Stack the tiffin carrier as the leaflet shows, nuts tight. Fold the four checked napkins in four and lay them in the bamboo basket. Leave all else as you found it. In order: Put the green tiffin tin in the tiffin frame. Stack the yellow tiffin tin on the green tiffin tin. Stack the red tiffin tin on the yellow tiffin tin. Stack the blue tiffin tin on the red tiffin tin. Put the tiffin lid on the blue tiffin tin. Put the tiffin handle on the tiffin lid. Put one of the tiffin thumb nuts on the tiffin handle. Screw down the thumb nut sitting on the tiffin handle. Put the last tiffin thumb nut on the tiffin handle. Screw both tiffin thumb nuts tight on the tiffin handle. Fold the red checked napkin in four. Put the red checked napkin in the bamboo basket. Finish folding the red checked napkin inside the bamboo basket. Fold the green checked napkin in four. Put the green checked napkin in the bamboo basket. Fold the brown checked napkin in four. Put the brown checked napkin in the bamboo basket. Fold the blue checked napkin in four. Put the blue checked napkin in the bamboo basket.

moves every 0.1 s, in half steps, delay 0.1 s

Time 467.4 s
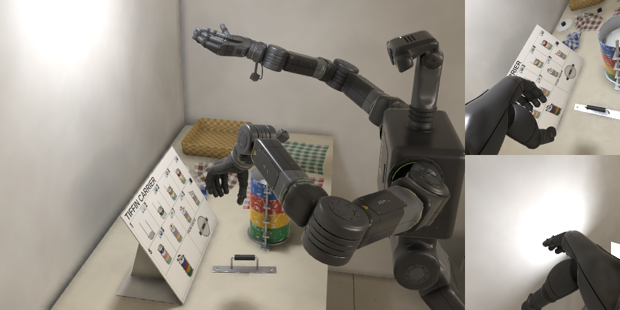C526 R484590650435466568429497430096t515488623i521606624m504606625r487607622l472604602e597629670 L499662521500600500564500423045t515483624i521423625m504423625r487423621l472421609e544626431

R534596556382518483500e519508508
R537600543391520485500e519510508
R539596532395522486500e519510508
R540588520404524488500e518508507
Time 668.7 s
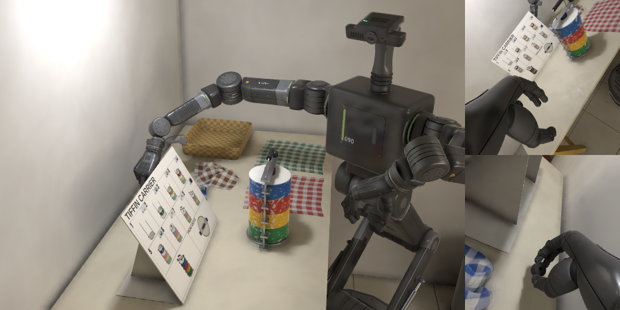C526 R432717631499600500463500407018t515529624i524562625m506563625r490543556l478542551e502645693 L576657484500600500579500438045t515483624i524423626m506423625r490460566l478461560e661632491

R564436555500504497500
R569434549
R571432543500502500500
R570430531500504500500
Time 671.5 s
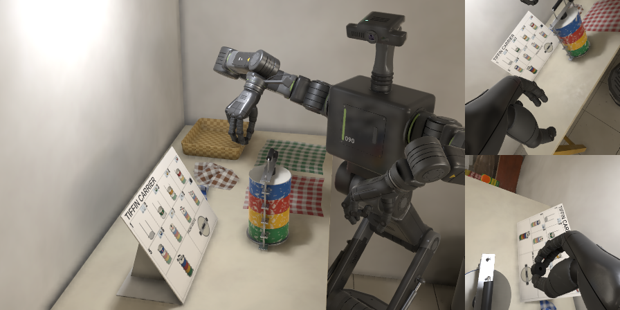C526 R511650578500600500430500428018t515529624i524562625m506563625r490543556l478542550e498617668 L576657483500600500579500438045t515483624i524423626m506423625r490460566l478461560e661632491

R569528438500506500500
R566532448498506499500e504480416
R553528463e509484432
R534518481
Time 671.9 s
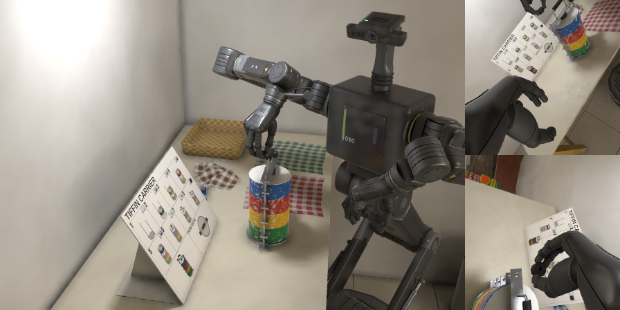C526 R523656567500600500428500431018t515529624i524562625m506563625r490543556l478542550e498613652 L576657483500600500579500438045t515483624i524423626m506423625r490460566l478461560e661632491

R517506495500502500500t502514496i498492497
R503500503
hold
hold
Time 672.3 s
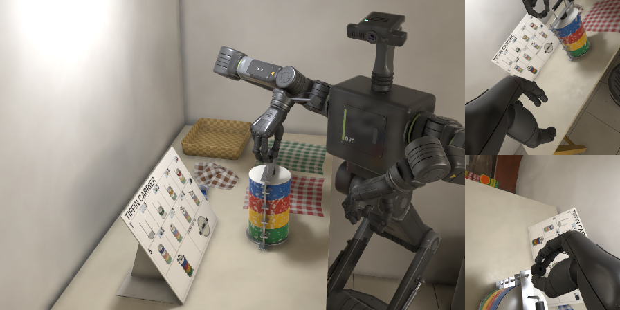C526 R525657566500600500427500431018t515529624i523562625m506562625r490543556l478542550e499612649 L576657483500600500579500438045t515483624i524423626m506423625r490460566l478461560e661632491

Rt501509498i500495499m500496499
hold
hold
R501498506m500495498
hold
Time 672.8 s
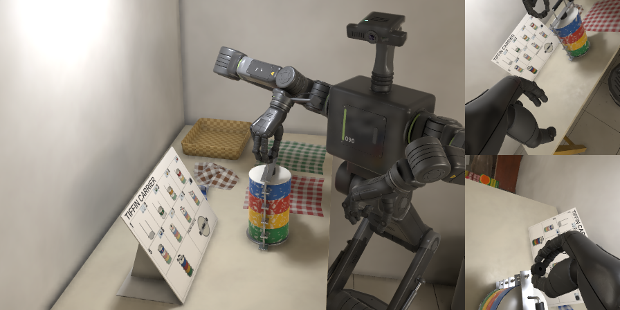C526 R525657566500600500427500431018t515529624i524562625m506563625r490543556l478542550e499612649 L576657483500600500579500438045t515483624i524424626m506423625r490460566l478461560e661632491

hold
hold
R500498503
R502498501 B500500499
R503498500 B500500498
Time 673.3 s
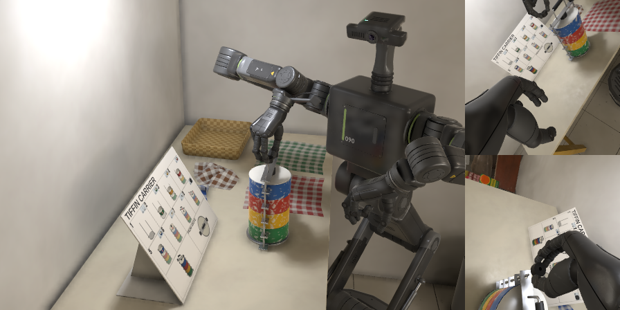C526 R525657566500600500427500431018t515529624i524562625m506563625r490543556l478542550e499612649 L576657483500600500579500438045t515483624i524423626m506423625r490460566l478461560e660632491

R503500497500498500500 B500500496
R505498494500496500500 B500500494
R506498492500496500500 B500500491
R508498491500496500500 B500500490
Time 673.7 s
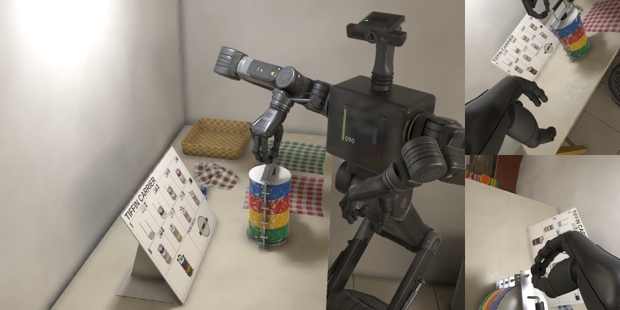C526 R525657566500600500427500431018t515529624i524562625m506563625r490543556l478542550e499612650 L573657484500600500578500437045t515483624i524423626m506423625r490460566l478461560e658632490

R509498489500496500500 B500500488
R511498486498494499500 B500500487
R512498482497494500500 B500500485
R512498482499492502500 B500500484
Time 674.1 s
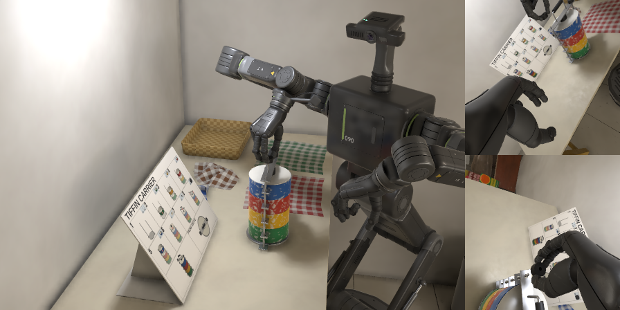C526 R525657566500600500427500431018t515529624i524562625m506563625r490543556l478542550e501612651 L568657486500600500575500434045t515483624i524423626m506423625r490460566l478461560e653632489

R514498480500492500500 B500500483
R515498479500492500500 B500500482
R516498477500492500500 B500500480
R517498476500490500500 B500500479
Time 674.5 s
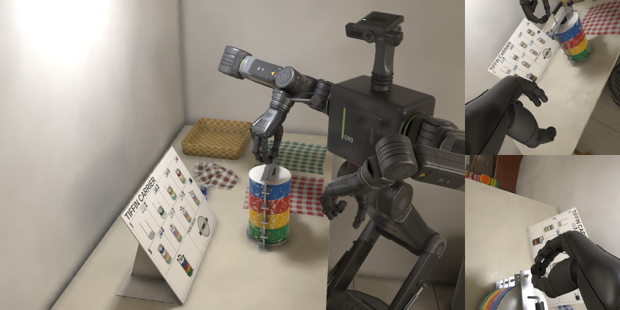C526 R525657566500600500427500431018t515529624i524562625m506563625r490543556l478542550e503612652 L561657488500600500572500430045t515483624i524423626m506423625r490460566l478461560e647632487

R519498474498490499500 B500500478
R520498472498490499500 B500500477
R518498471500490500500e506494471 B500500476
R520498470500490500500e507492469 B500500476
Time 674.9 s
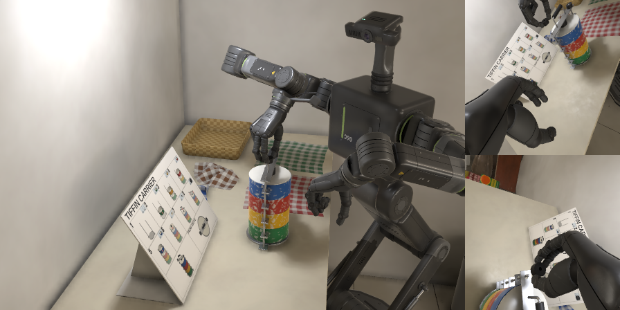C526 R525657566500600500427500431018t515529624i524562625m506563625r490543556l478542550e506612654 L553657492500600500567500425045t515483624i524423626m506423625r490460566l478461560e638632485

R520498470499490502500 B500500475
R521498471497490500500 B500500475
R521498471500488500500 B500500475
R520498470500488500500 B500500476
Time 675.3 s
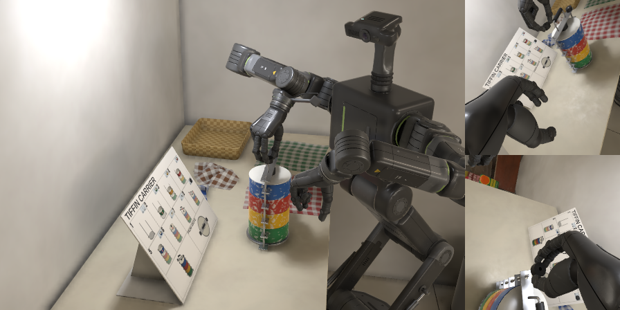C526 R525657566500600500427500431018t515529624i524562625m506563625r490543556l478542550e510611656 L544657497500600500561500421045t515483624i524423626m506423625r490460566l478461560e628632484

R520498470500488500500 B500500475
R520498470497490500500 B500500475
R521498471498490499500 B500500476
R521498471500490500500 B500500477
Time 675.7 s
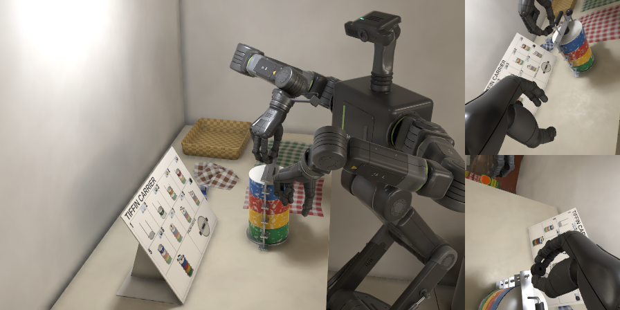C526 R525657566500600500428500431018t515529624i524562625m506563625r490543556l478542550e513612657 L536657503500600500555500417045t515483624i524423626m506423625r490460566l478461560e618632483

R521496471500490500500 B500500476
R520498472499490502500 B500500477
R517498476499490502500e505496475 B500500478
R517498476500490500500e505494478 B500500480
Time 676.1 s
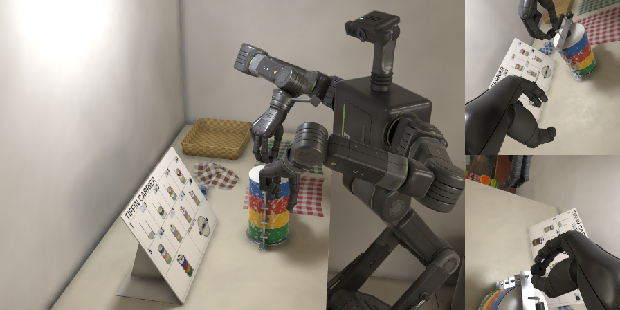C526 R525657566500600500428500431018t515529624i524562625m506563625r490543556l478542550e517612659 L527657509500600500549500413045t515483624i524423626m506423625r490460566l478461560e609632483

R516496477500492500500 B500500481
R516498477498492499500 B500500482
R515498479498492499500 B500500483
R514498483500494500500 B500500485
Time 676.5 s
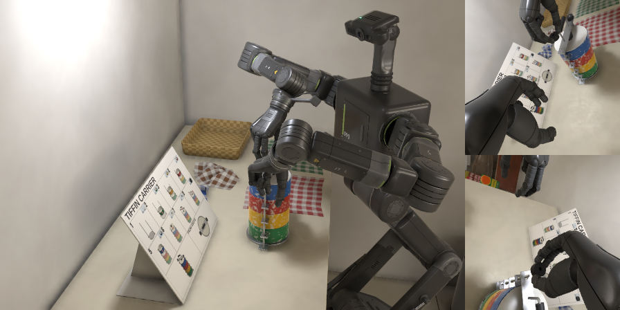C526 R525657566500600500428500431018t515529624i524562625m506563625r490543556l478542550e520611660 L522657513500600500545500410045t515483624i524424626m506423625r490460566l478461560e602632484

R513498485500494500500 B500500486
R510498488 B500500487
R509498489500496500500 B500500489
R509498492499496502500 B500500491
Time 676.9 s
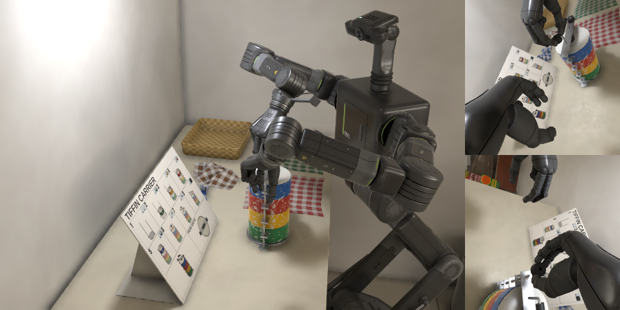C526 R525657566500600500427500431018t515529624i524562625m506563625r490543556l478542550e522612660 L518657517500600500541500409045t515483624i524423626m506423625r490460566l478461560e597632485

R508498494499496502500 B500500493
R507498495 B500500495
R504498498500498500500 B500500497
R503498500
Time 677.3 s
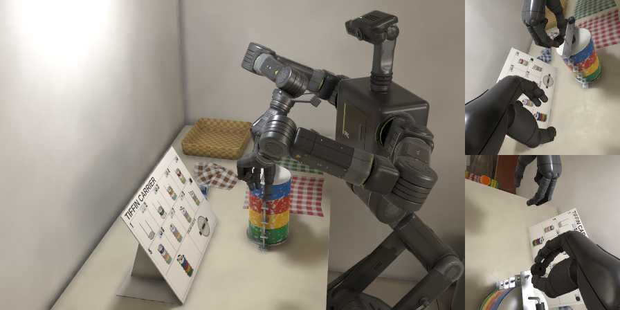C526 R525657566500600500428500431018t515529624i524562625m506563625r490543556l478542550e523612660 L517657518500600500540500408045t515483624i524423626m506423625r490460566l478461560e595632485

hold
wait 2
R501502506
R498508506
R495516509
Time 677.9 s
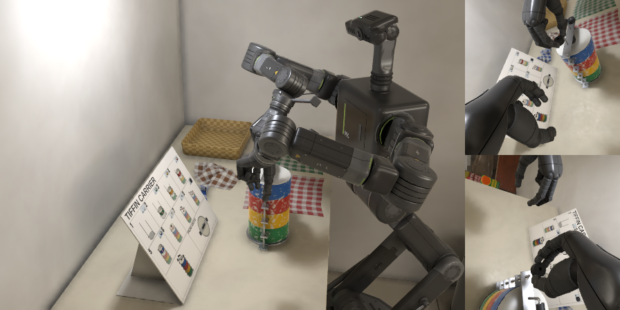C526 R525658566500600500428500431018t515529624i524562625m506563625r490543556l478542550e522612661 L517657518500600500540500408045t515483624i524423626m506423625r490460566l478461560e595632485

R495520509500502500500
R497522510
R499522507
R501524506
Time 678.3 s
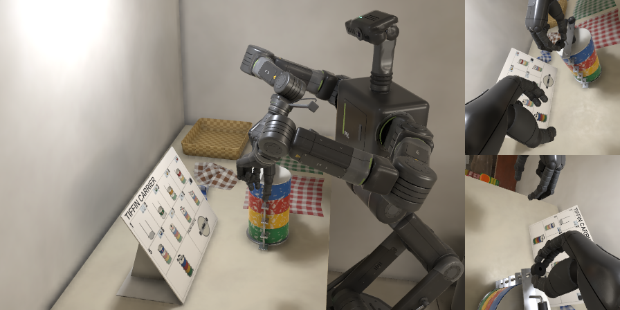C526 R524662567500600500427500431018t515529624i524562625m506563625r490543556l478542550e521615661 L517657518500600500540500408045t515483624i524423626m506423625r490460566l478461560e595632485

R500524503
R500518503
R502512501
R502506501
